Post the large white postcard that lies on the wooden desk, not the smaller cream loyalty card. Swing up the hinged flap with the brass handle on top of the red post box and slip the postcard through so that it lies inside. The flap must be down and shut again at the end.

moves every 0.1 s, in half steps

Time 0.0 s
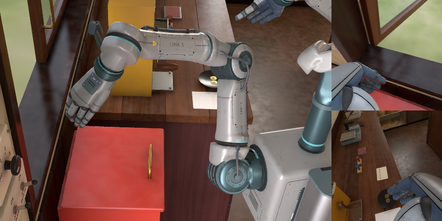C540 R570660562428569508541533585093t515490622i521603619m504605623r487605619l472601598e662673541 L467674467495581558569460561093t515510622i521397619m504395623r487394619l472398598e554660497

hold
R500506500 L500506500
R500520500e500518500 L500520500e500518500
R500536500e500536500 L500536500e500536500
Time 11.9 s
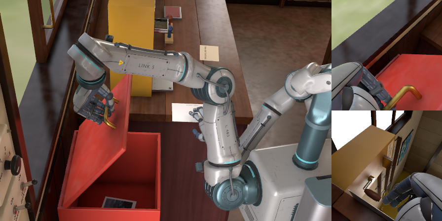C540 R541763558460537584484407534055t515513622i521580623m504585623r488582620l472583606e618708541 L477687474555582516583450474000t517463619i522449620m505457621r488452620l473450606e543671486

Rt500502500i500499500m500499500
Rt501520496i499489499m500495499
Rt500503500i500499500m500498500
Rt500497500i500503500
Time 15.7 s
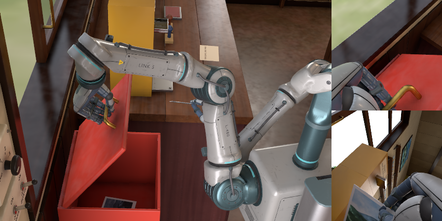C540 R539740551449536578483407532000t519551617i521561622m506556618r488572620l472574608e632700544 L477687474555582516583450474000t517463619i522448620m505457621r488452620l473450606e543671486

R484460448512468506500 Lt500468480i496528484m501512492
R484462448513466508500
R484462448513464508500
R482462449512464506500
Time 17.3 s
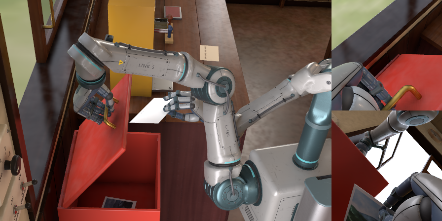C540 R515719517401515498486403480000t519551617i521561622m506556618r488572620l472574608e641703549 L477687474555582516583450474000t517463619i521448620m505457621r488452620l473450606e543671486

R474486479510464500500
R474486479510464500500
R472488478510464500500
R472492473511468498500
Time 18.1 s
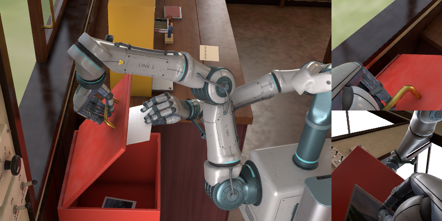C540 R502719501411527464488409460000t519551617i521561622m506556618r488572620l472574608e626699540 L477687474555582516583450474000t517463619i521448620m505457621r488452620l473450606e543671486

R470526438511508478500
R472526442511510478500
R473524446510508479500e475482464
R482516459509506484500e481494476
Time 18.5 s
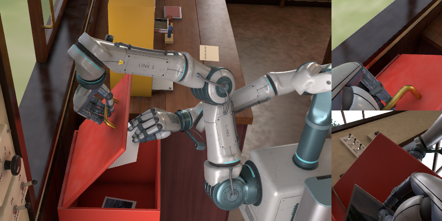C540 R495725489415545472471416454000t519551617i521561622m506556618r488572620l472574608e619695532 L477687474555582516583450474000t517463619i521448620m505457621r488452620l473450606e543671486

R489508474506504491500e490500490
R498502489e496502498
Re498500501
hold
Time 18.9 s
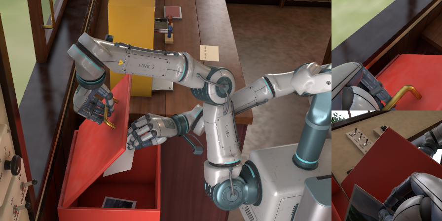C540 R493727486416549475467419453000t519551617i521561622m506556618r488572620l472574608e618695531 L477687474555582516583450474000t517463619i521448620m505457621r488452620l473450606e543671486

hold
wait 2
R504496499
R503494501
R503496501
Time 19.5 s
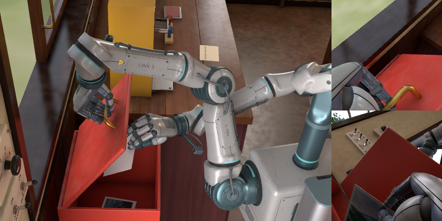C540 R493726486416549475467418453000t519551617i521561622m506556618r488572620l472574608e618695531 L477687474555582516583450474000t517463619i521448620m505457621r488452620l473450606e543671486

hold
hold
Lt500468481m501513491
Rt502515491i500491497m499493496
Rt500499500i500499500m500499500
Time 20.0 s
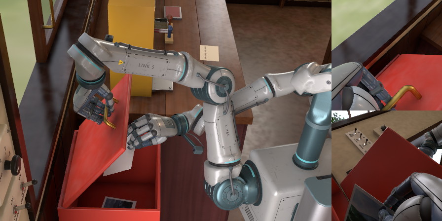C540 R493726486416549475467418453000t520551617i521562622m506556618r488572620l472574608e618695531 L477687474555582516583450474000t517463619i521448620m505457621r488452620l473450606e543671486

Rt500498500i500502500m500502500r500502500l500502500
Rt499496500i500504500m501504500r500505500l500505499
Rt498485502i500508501m500510502r500505500l500506499
Rt496479504i500510501m500513504r500501500l500502500
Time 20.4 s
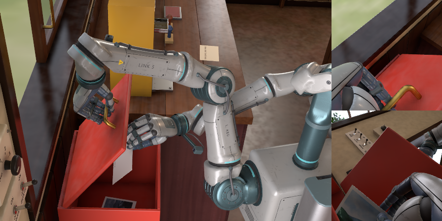C540 R493726486416549475467418453009t518541618i521568622m507563619r488576620l472578607e618695531 L477687474555582516583450474000t517463619i521448620m505457621r488452620l473450606e543671486

Ri500507501m498509504r500495500l500497500
Ri500501500m498503502r500493500l500494501
Rt499496501i500496500m498499501l500494501
Rt499498501m499499501
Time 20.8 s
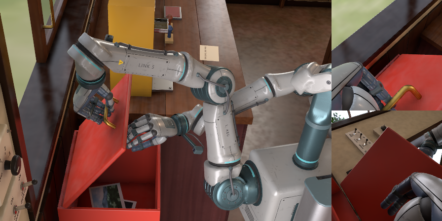C540 R493726486416549475467418453027t516527621i521570623m504569622r488570620l472572608e618695531 L477687474555582516583450474000t517463619i521448620m505457621r488452620l473450606e543671486

Ri500498500
Rl500500499
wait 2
R510492510498500504500t500489500i500511500m500512500r500511500l500509499
R516488523496498508500
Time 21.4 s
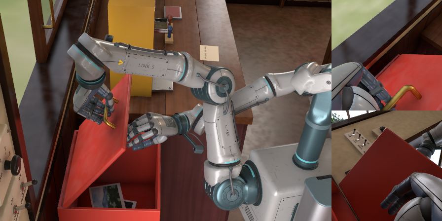C540 R494725487416547474468417453038t515522622i521574623m504574623r488574620l472576607e619695531 L477687474555582516583450474000t517463619i521448620m505457621r488452620l473450606e543671486

R527480542491494516500l500509499
R538470559489492522500
R544466571487490526500
R542468575485488527500
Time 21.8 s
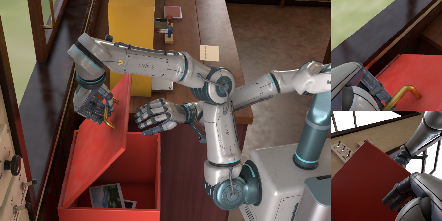C540 R501719500411530466485410459050t515515622i521580623m504580623r488580620l472582606e625699539 L477687474555582516583450474000t517463619i521448620m505457621r488452620l473450606e543671486

R537478582488490525500
R529490587491494518500 L506494501
R518506592494496512500e506536523 L516500501501502504500
R507520595e497536517 L530510501500502510500
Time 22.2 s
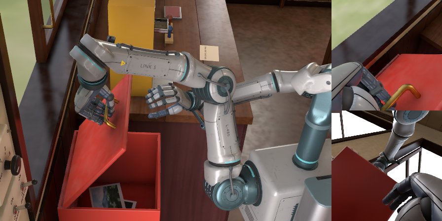C540 R505719518410518460497407464050t515515622i521580623m504581623r488580620l472582606e628706546 L478688474553583516584452474000t516461618i521449620m505458620r488452620l473450606e544672487

R503524593e491532511 L552526501500500517500t501471482
R501522582 L572546502499500523500e556546595
R500516560 L579562502499502527500e557564604
R500510539 L576574501500502532500
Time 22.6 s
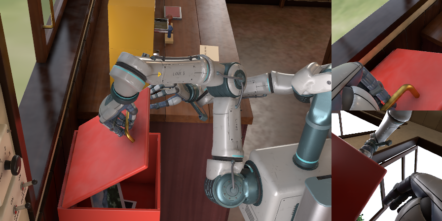C540 R505723534410518460498407464050t515515622i521580623m504581623r488580620l472582606e626712548 L491699475537592516591468474000t516461618i521450619m505460619r488452620l473450606e554681505

R501504516 L568584499498502533500i496525485m501509493
L559590501499502530500t501470481e539588575
R501500502 L546586500498502526500e517590566
L533576499499502523500e507582553
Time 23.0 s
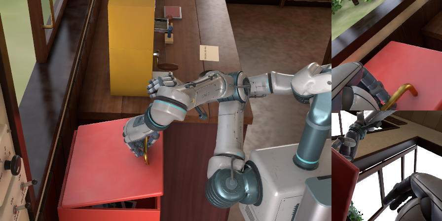C540 R505723535410518460498407464050t515515622i521580623m504581623r488580620l472582606e626713548 L502718475515598515596489475000t516461618i522451619m505460618r488452620l473450606e562699521

L523562499498502518500e505564535
R502498499 L514548500498502511500t502469481i496524486m501508495e505546521
L509536499e497530514
L506528498500500500500e492524513
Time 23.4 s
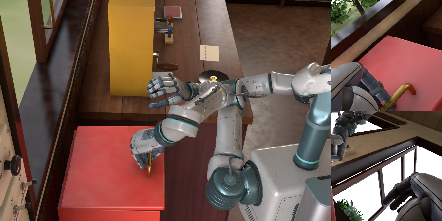C540 R505723535410518460498407464050t515515622i521580623m504581623r488580620l472582606e626713548 L504728475508599514597496474000t516461618i522451619m505460619r488452620l473450606e563710527

L502520499500500500500e487518509
L502512499e487514506
L502508499m501506496
hold
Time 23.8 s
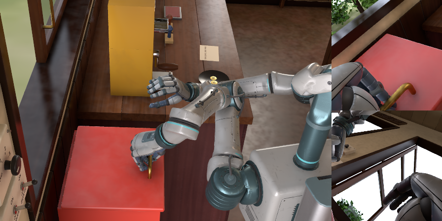C540 R505723535410518460498407464050t515515622i521580623m504581623r488580620l472582606e626713548 L504729475507599514597497474000t516460618i521452619m505461619r488453620l473450606e561713528

hold
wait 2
R494502499
hold
hold
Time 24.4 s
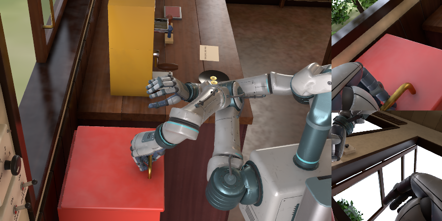C540 R505724535410518460498407464050t515515622i521580623m504581623r488580620l472582606e625713548 L504729475507599514597497474000t516460618i521452619m505461619r488453620l473450606e560713528

hold
L500496500500500500500
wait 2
Lt502470482i496523487
L500496500500500500500
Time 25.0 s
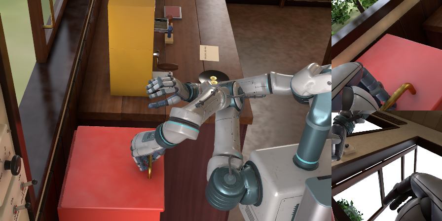C540 R504724535410518460498407464050t515515622i521580623m504581623r488580620l472582606e625713548 L504729475507599514597497475000t516460618i522452619m505461619r488453620l473450606e561713528

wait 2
Lt502470482i496522487
Lt502471482i496521487
L500494500500500500500t502470481i497521487m500506496
Lt501471481
L500496500i497520488
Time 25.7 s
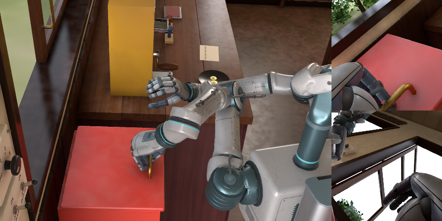C540 R505723535410518460498407464050t515515622i521580623m504581623r488580620l472582606e625713548 L504729475506599514597497476000t516460618i521452619m505460619r488453620l473450606e561713528

Lt501472481
Lt501473483i498518489
L500502500t499488493i500508496m499502498
Lt499504500i501496501m499498501
Lt499506500i501494502m498496501r500497500l500498501
Lt498507500i498493502m498494501r499492502l500496501
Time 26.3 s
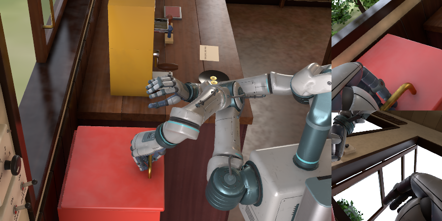C540 R504724535410518460498407464050t515515622i521580623m504581623r488580620l472582606e625713548 L504729475506599514597497476000t516463617i523449619m505459619r488453619l473450606e561713528

Lt498514501i500486503m499481502r500481500l500486502
Lt498525504i500475503m500467504r499464499l499476501
Lt500525503i500471502m499468503r501460496l499474499
Lt500517503i499478501m501473501r501470495
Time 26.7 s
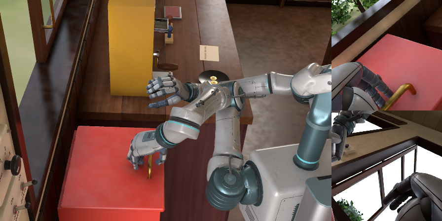C540 R505724535410518460498407464050t515515622i521580623m504581623r488580620l472582606e625713548 L504729475506599514597497475042t514485621i523425623m503431623r487420620l472427608e561713528

Lt500506501m500480500r501488498l502491498
Li499497500m501485500r500503501l501492498
Lt500499500m501489499r499507503
hold
